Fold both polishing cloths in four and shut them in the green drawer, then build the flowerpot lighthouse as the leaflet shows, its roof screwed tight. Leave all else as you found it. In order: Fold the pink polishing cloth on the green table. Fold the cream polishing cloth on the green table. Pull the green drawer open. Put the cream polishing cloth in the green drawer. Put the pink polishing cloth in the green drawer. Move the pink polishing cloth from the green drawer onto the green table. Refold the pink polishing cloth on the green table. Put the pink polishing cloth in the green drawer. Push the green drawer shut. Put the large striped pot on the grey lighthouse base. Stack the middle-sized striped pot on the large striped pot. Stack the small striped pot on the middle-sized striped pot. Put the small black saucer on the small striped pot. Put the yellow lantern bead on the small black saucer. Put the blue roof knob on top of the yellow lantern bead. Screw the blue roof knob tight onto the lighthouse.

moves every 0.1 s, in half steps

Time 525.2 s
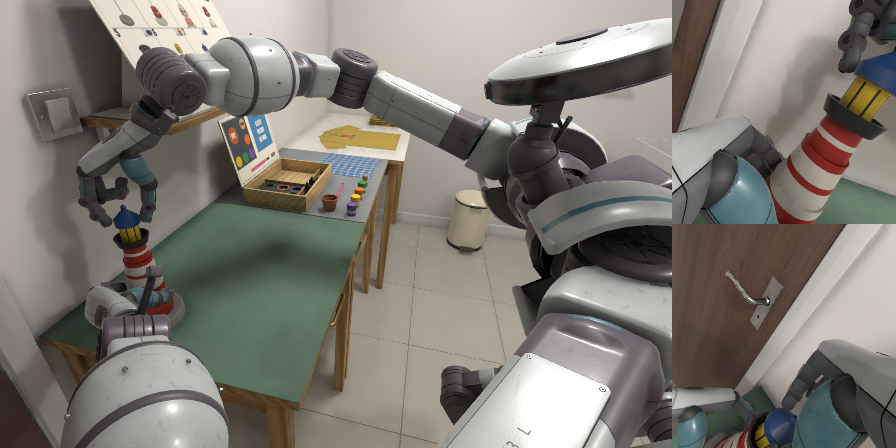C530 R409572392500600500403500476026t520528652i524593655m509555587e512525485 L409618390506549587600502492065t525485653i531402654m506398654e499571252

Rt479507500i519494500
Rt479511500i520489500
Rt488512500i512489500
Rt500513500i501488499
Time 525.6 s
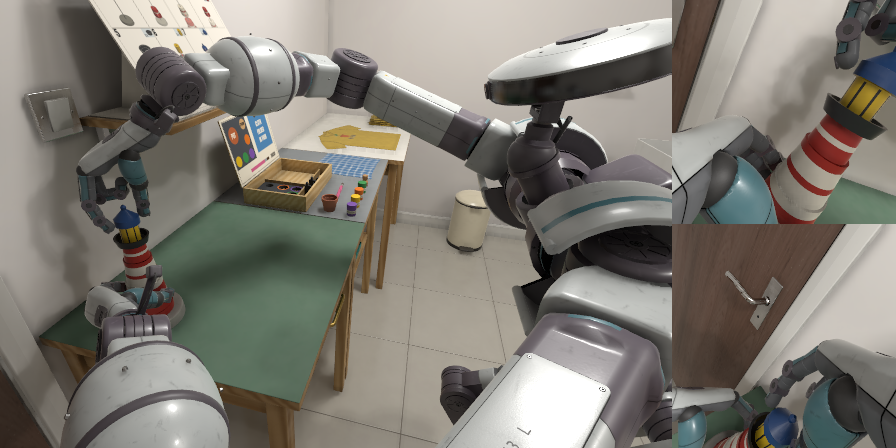C530 R409572392500600500403500476010t497538653i546582655m509555587e512525485 L409618390506549587600502492065t525485653i531402654m506398654e499571252

Rt510516499i494485497
Rt512515499i492485496
Rt513508500i493490497
Rt513507500i492491497
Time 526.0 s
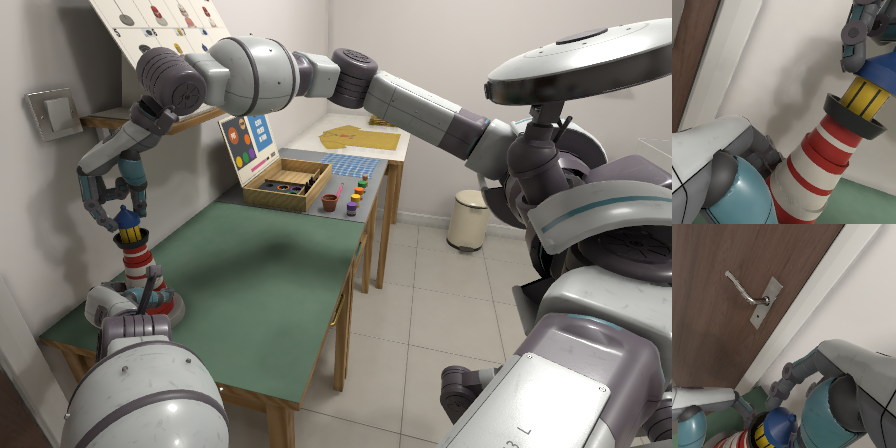C530 R409572392500600500403500476005t501542653i543579655m509555587e512525485 L409618390506549587600502492065t525485653i531402654m506398654e499571252

Rt515507499i491491497
Rt515508498i490491497
Rt516509497i490491496
Rt516511496i490490496
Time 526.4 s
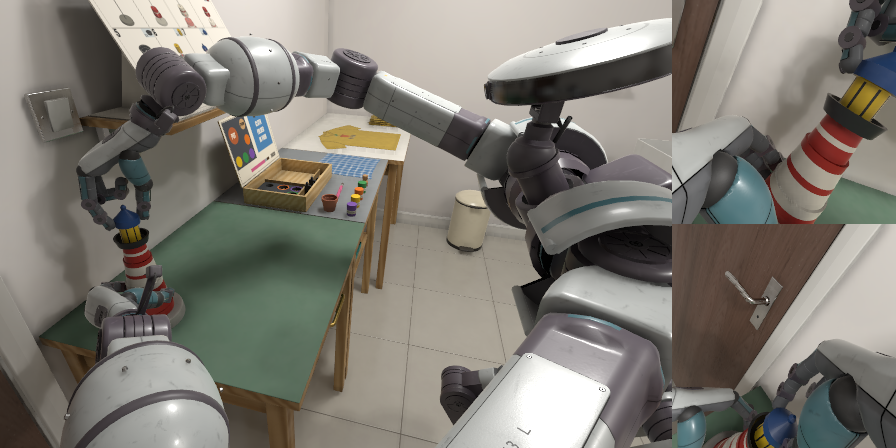C530 R409572392500600500403500476015t510535653i533585655m509555587e512525485 L409618390506549587600502492065t525485653i531402654m506398654e499571252

Rt516513496i491489496
Rt514515496i493487497
Rt512516495i496487497
Rt504498499i497504500
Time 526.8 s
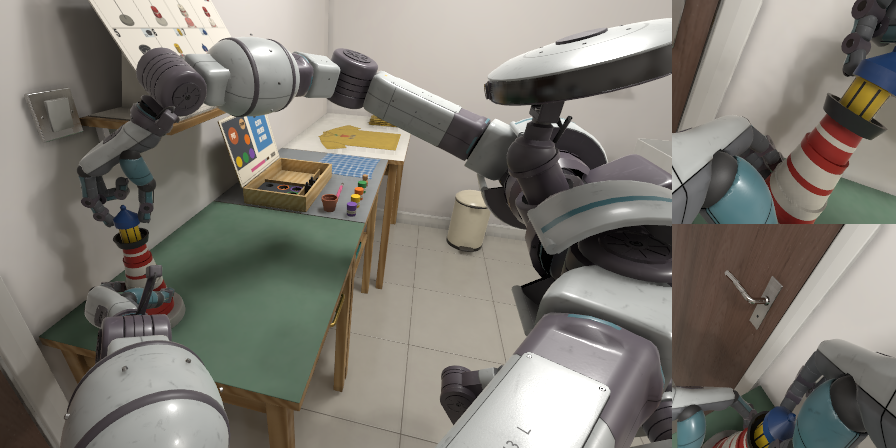C530 R409573392500600500403500476019t521532653i523587654m509555587e512525485 L409618390506549587600502492065t525485653i531402654m506398654e499570252

Rt501495499i499506500
Rt498496499i502506500
Rt490499500i509502500
Rt482504500i517496500
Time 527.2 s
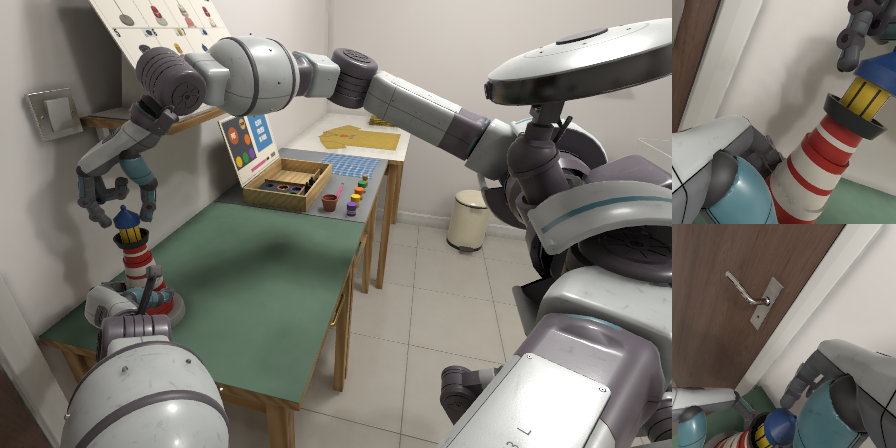C530 R409572392500600500403500476025t516528653i528593655m509555587e512525484 L409618390506549587600502492065t525485653i531402654m506398654e499571252

Rt478510500i520490500
Rt483512500i515489500
Rt495513500i505489499
Rt506514500i496487498
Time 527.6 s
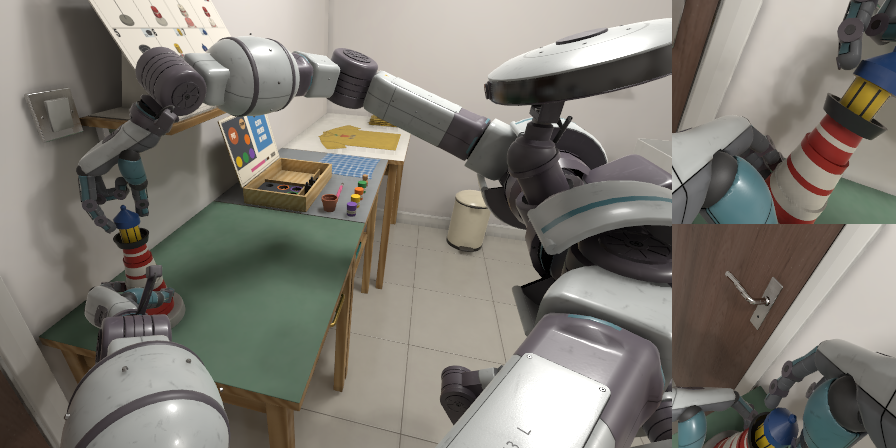C530 R409572392500600500403500476007t498541653i545580654m509555587e512525484 L409618390506549587600502492065t525485653i531402654m506398654e499571252

Rt512515500i492485497
Rt513509501i493490498
Rt513508500
Rt514508499i492491497
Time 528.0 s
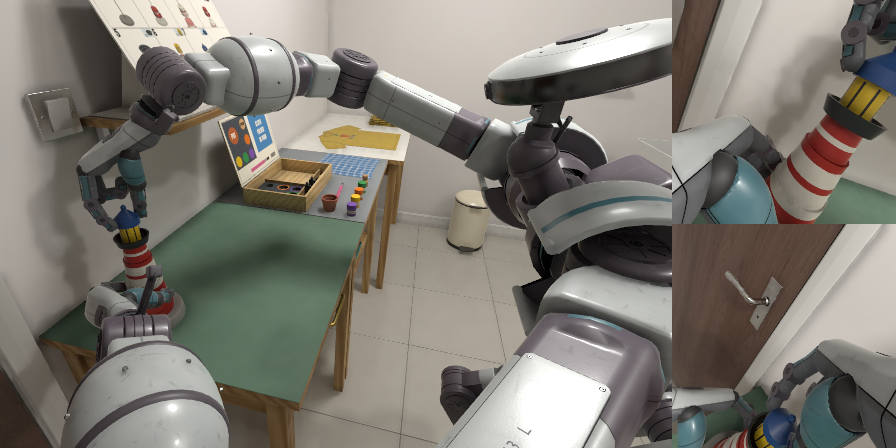C530 R409572392500600500403500476007t502541654i542580655m509555587e512525485 L409618390506549587600502492065t525485653i531402654m506398654e499571252

Rt515508498i491491496
Rt516509497i490491496
Rt517510496i490490496
Rt516512496i490489497
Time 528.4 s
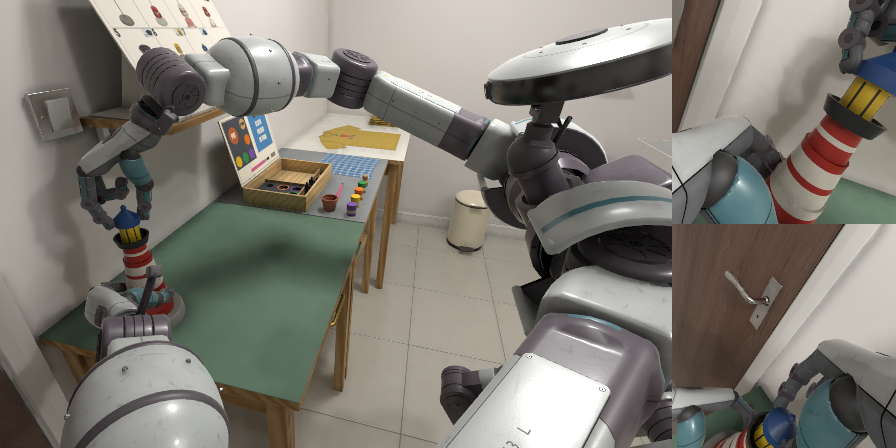C530 R409572392500600500403500476016t512534653i532585655m509555587e512525485 L409618390506549587600502492065t525485653i531402654m506398654e499571252

Rt515514496i492488497
Rt512515496i494487497
Rt505499499i496503500
Rt502496499i498506500
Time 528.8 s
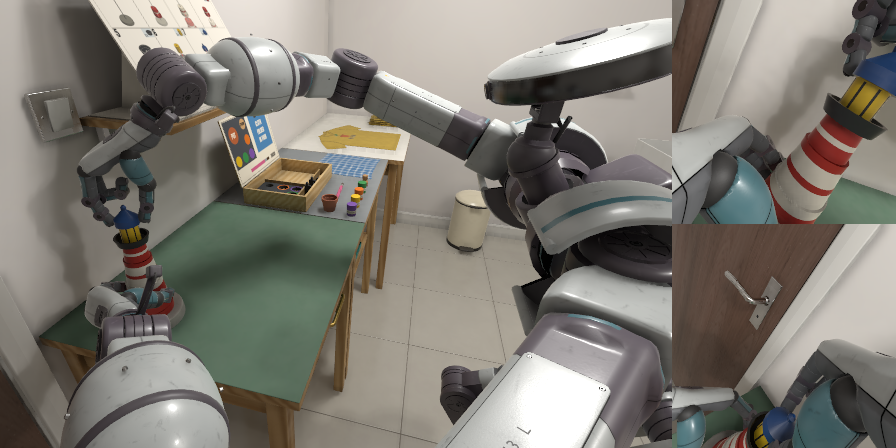C530 R409572392500600500403500476021t521531653i522588655m509555587e512525485 L409618390506549587600502492065t525485653i531402654m506398654e499570252

Rt500496499i500506500
R496504499t494498500i505504500
Rt485502500i514499500
Rt479508500i521492500
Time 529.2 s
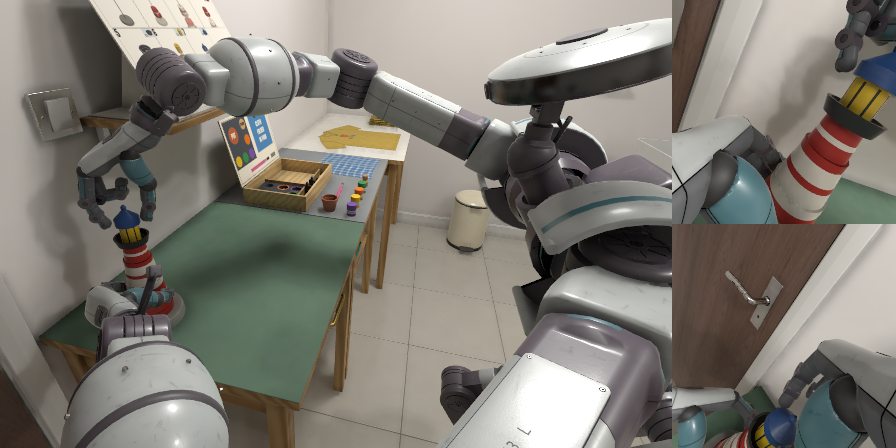C530 R409572392500600500403500476025t512529653i531592655m509555587e512525484 L409618390506549587600502492065t525485653i531402654m506398654e499571252

Rt480511500i519489500
Rt490512500i510489500
Rt502514500i499487498
Rt511516500i492485497
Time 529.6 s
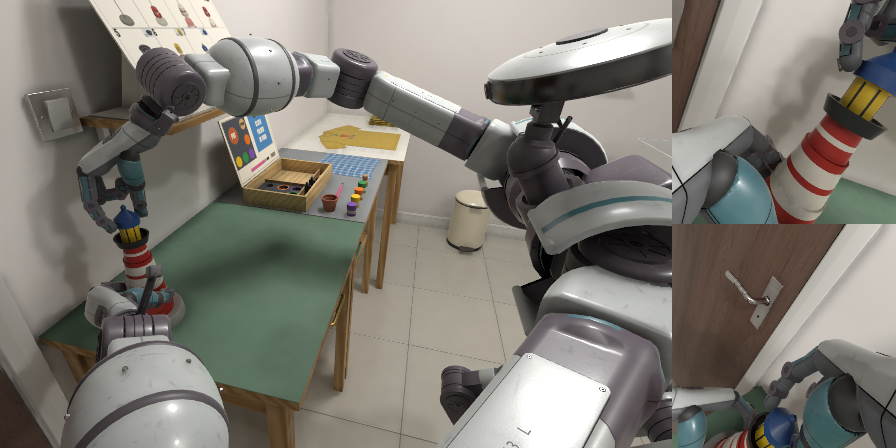C530 R409572392500600500403500476005t499542653i544578654m509555587e512525485 L409618390506549587600502492065t525485653i531402654m506398654e499571252

Rt514510500
Rt513508500i493491497
Rt514508499i493491497
Rt514508498i492491496
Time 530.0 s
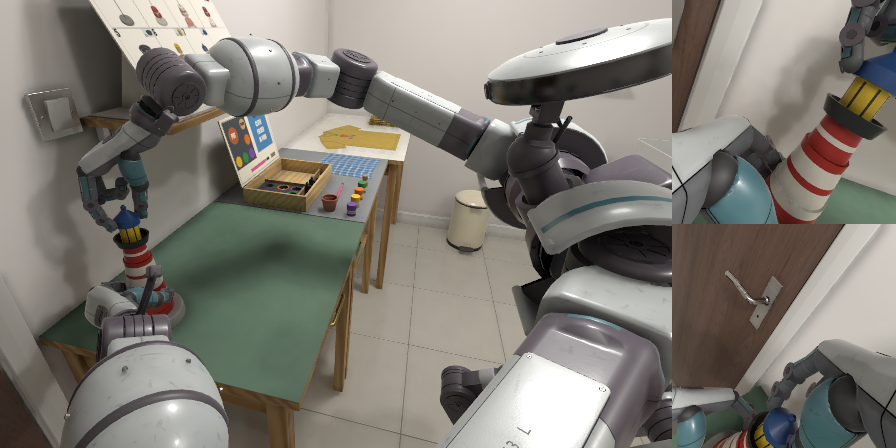C530 R409573392500600500403500476008t504539653i541581655m509555587e512525485 L409618390506549587600502492065t525485653i531402654m506398654e499571252

Rt515509497i490491496
Rt516510497i490491497
Rt516511497i489490497
Rt515513496i491489497
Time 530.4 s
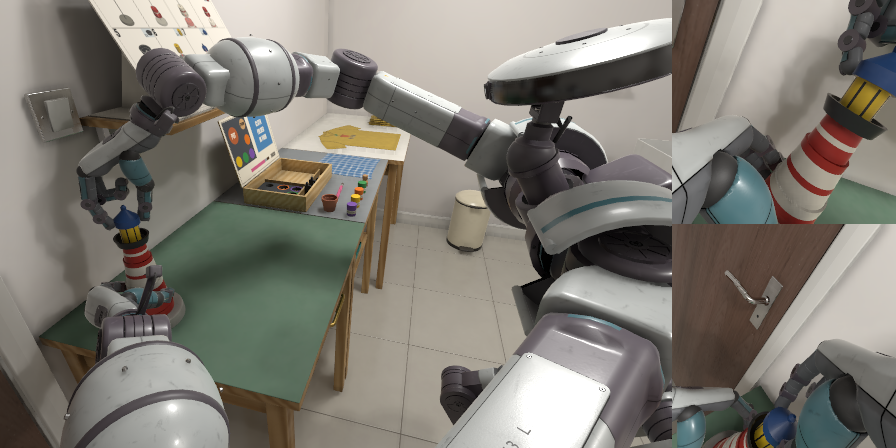C530 R409573392500600500403500476017t514533654i529586655m509555587e512525485 L409618390506549587600502492065t525485653i531402654m506398654e499570252

Rt514515496i493488497
Rt506500499i494503500
Rt503498499i497505500
Rt501496499i499506500
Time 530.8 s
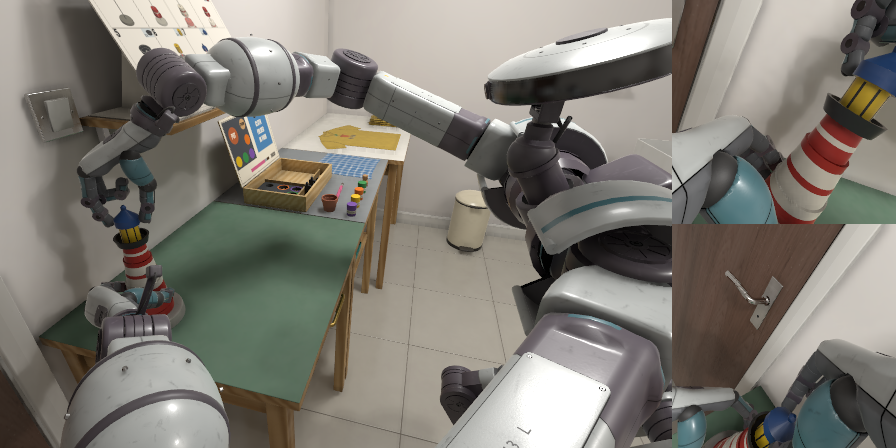C530 R409573392500600500403500476022t521530653i522590655m509555587e512525485 L409618390506549587600502492065t525485653i531402654m506398654e499570252

Rt498497500i503504500
Rt489500500i511501500
Rt481506500i519495500
Rt478511500i520490500
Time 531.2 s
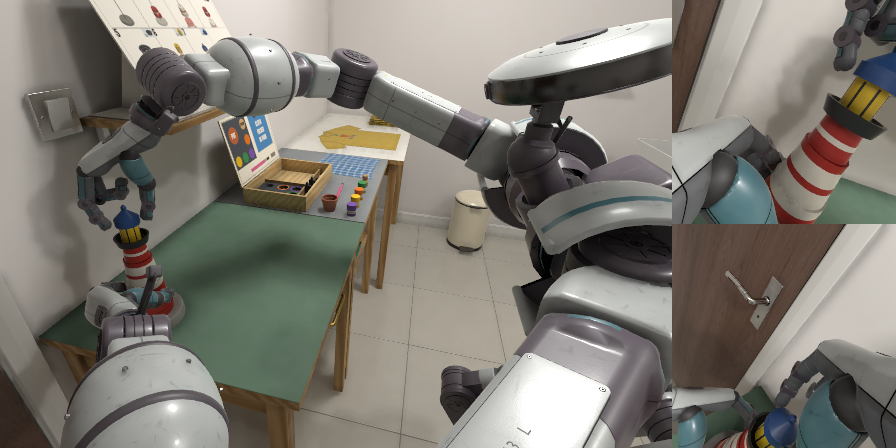C530 R409572392500600500403500476022t507531653i537590655m509555587e512525484 L409618390506549587600502492065t525485653i531402654m506398654e499571252

Rt486512500i514489500
Rt497513500i503488499
Rt508515499i494486497
Rt512516499i491485496
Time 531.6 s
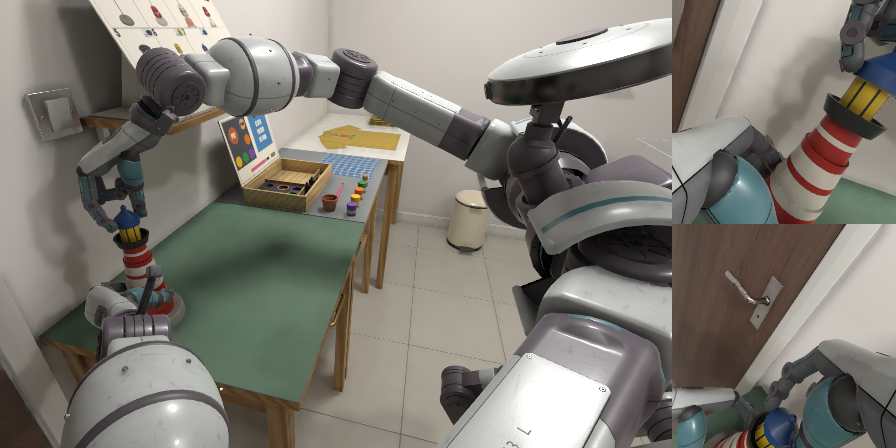C530 R409572392500600500403500476004t499542653i543579654m509556587e512525485 L409618390506549587600502492065t525485653i531402654m506398654e499571252

Rt513509500i493490497
Rt514508500i493491497
Rt515508499i492491497
Rt515509498i491491497
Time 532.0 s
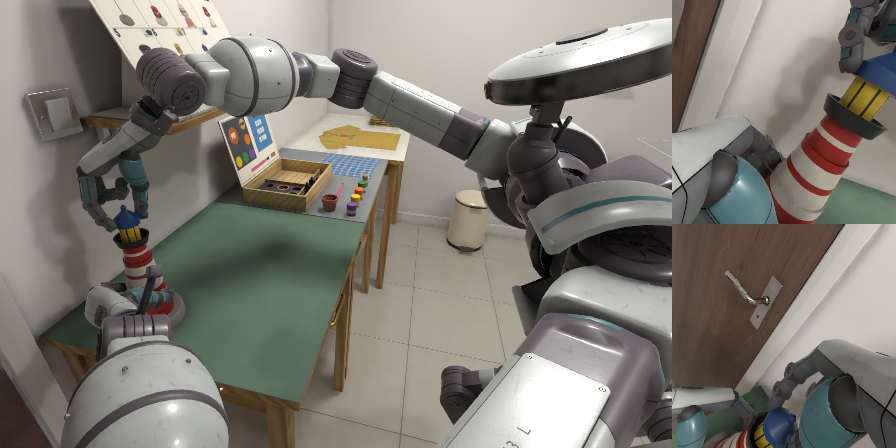C530 R409573392500600500403500476010t505538654i539582655m509555587e512525485 L409618390506549587600502492065t525485653i531402654m506398654e499571252

Rt515510497i490491497
Rt516511496i490490496
Rt516513495i491489496
Rt514514495i492488496
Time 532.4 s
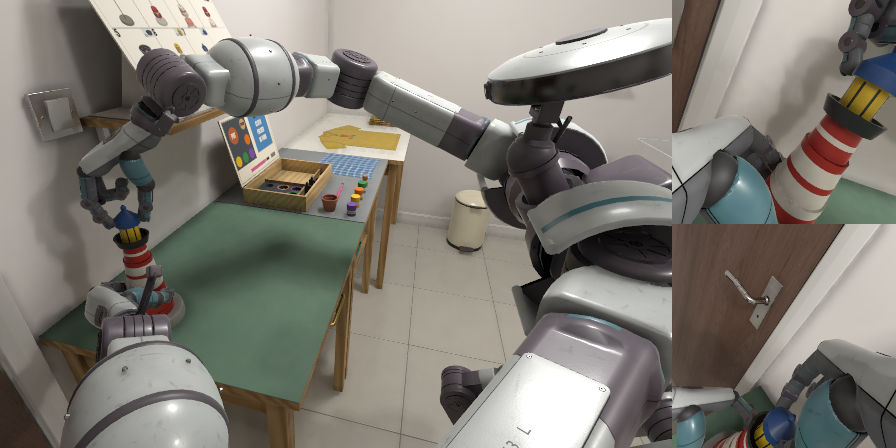C530 R409573392500600500403500476018t516533653i528586654m509555587e512525485 L409618390506549587600502492065t525485653i531402654m506398654e499570252

Rt512516495i495487497
Rt504499499i496503500
Rt502496500i499506501
Rt499496500i501506501
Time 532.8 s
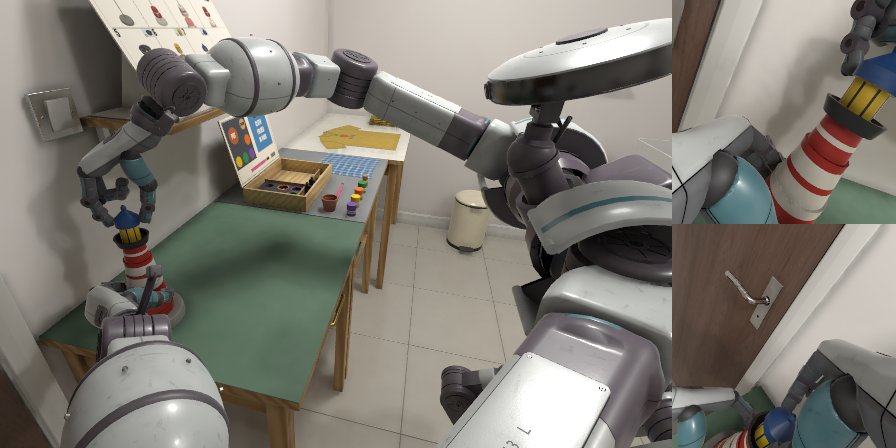C530 R409573392500600500403500476023t522529653i522591655m509555587e512525485 L409618390506549587600502492065t525485653i531402654m506398654e499570252

Rt492498500i507503500
Rt484503500i516498500
R496504501t478509500i520492500
Rt482511500i518490500
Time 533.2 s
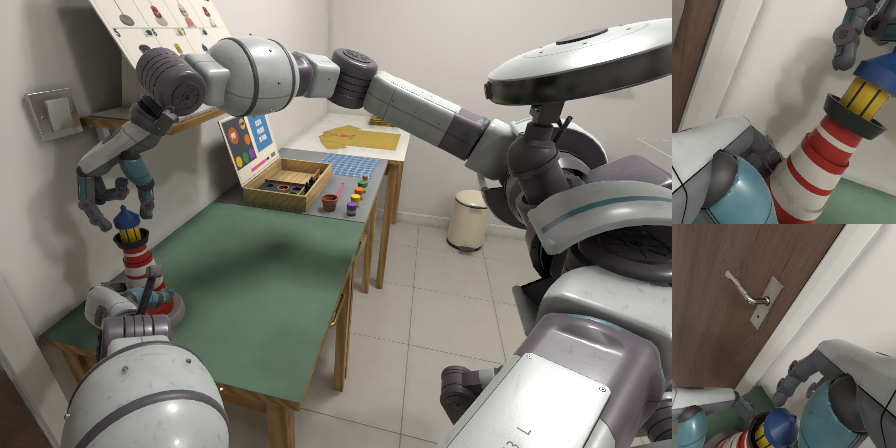C530 R409572392500600500403500476019t503532653i540588655m509555587e512525484 L409618390506549587600502492065t525485653i531402654m506398654e499571252

Rt492512499i507489499
Rt505515500i498487498
Rt512516499i492485496
Rt514510501i493489498
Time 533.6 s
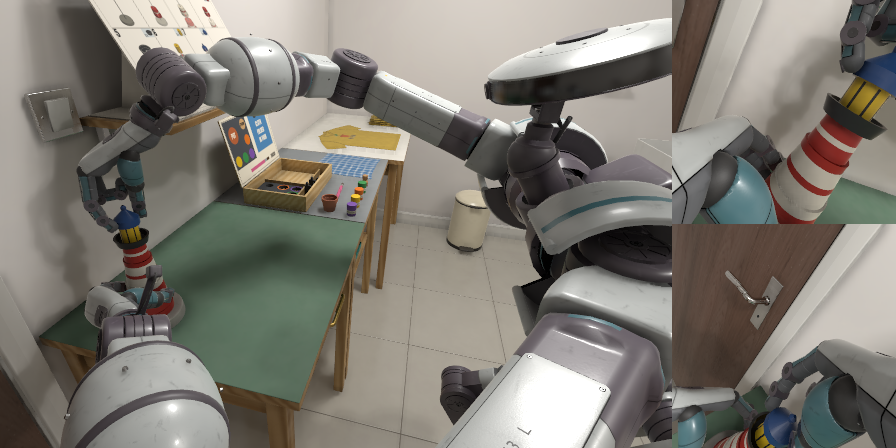C530 R409572392500600500403500476004t500542653i543579654m509555587e512525485 L409618390506549587600502492065t525485653i531402654m506398654e499571252

Rt513508500
Rt514508499i492491497
Rt514509498i491491496
Rt515509497i490491496
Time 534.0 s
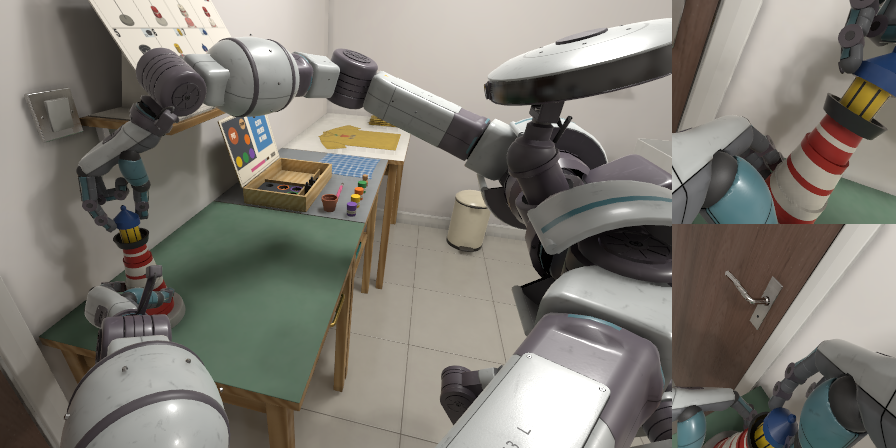C530 R409573392500600500403500476011t505538654i538582655m509555587e512525485 L409618390506549587600502492065t525485653i531402654m506398654e499571252

Rt516510496i490491496
Rt516512496i490490497
Rt516514496i491488497
Ri493487497
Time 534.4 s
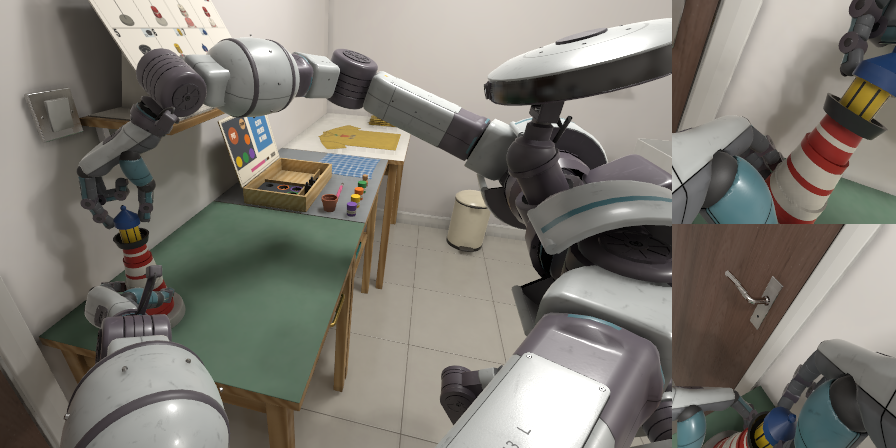C530 R409573392500600500403500476018t517532653i526587655m509555587e512525485 L409618390506549587600502492065t525485653i531402654m506398654e500570252

Rt506499499i495503500
Rt503497499i498505500
Rt502496499i500506500
Rt497497500i504504500
